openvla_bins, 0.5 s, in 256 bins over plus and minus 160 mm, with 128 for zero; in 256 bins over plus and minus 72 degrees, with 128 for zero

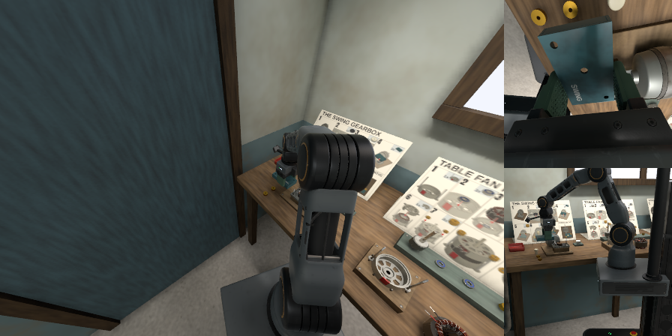R 151 46 736, 1 74 68, 80 -41 44, 57. Base. Camera 650, 0 -74 -68

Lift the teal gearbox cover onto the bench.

60 126 194 128 128 128 128 128 128 128
